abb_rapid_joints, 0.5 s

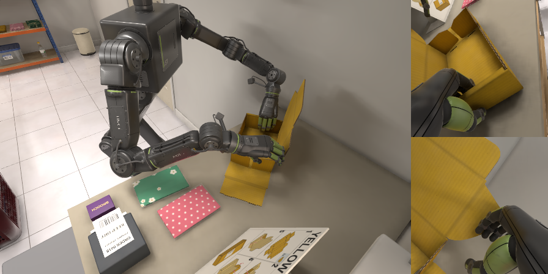R joints 4 30 2 117 38 -51 1, 517 -254 935, 46 20 -86, 85 18 50, 45, tips 15 17 125, 21 77 125, 4 76 125, -13 77 121, -27 79 110. L joints 58 25 -69 74 89 -65 -57, 497 52 823, 2 4 -100, 8 100 4, 4, tips 12 -43 122, 20 -61 124, 4 -63 124, -12 -63 121, -27 -63 109. Torso joints 441. Base. Camera 441 -768 1460, -19 71 -67, 97 26 0
T_ROB_R: MoveAbsJ [4.2,29.6,1.7,117.2,38.2,-51.4,0.9], vmax, fine, tool0;
T_ROB_R: g_MoveTo 44.5;
T_ROB_R: Set_thumb [14.9,17.2,124.5];
T_ROB_R: Set_index [20.7,77.0,125.0];
T_ROB_R: Set_middle [4.3,76.3,124.8];
T_ROB_R: Set_ring [-12.5,77.4,121.2];
T_ROB_R: Set_little [-27.4,78.9,109.7];
T_ROB_L: MoveAbsJ [57.8,25.4,-69.4,74.1,88.8,-65.3,-57.5], vmax, fine, tool0;
T_ROB_L: g_MoveTo 3.8;
T_ROB_L: Set_thumb [12.2,-43.3,122.2];
T_ROB_L: Set_index [20.2,-61.4,124.0];
T_ROB_L: Set_middle [4.5,-62.8,123.9];
T_ROB_L: Set_ring [-12.4,-63.2,121.1];
T_ROB_L: Set_little [-27.4,-63.4,109.4];
Set_torso [441.1];
Set_base [0.0,0.0,0.0];

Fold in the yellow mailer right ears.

T_ROB_R: MoveAbsJ [-3.5,36.2,5.8,122.4,45.5,-53.6,0.0], vmax, fine, tool0;
T_ROB_R: g_MoveTo 45.1;
T_ROB_R: Set_thumb [15.0,16.9,124.5];
T_ROB_R: Set_index [20.7,77.1,125.0];
T_ROB_R: Set_middle [4.3,76.7,125.8];
T_ROB_R: Set_little [-27.3,79.1,109.7];
T_ROB_L: MoveAbsJ [56.9,24.9,-70.1,72.8,88.5,-65.2,-58.0], vmax, fine, tool0;
T_ROB_L: g_MoveTo 0.4;
T_ROB_L: Set_thumb [18.7,-68.4,109.5];
T_ROB_L: Set_index [20.0,-50.4,120.6];
T_ROB_L: Set_middle [4.5,-58.8,122.9];
T_ROB_L: Set_ring [-12.1,-60.2,120.4];
T_ROB_L: Set_little [-27.1,-62.9,109.0];
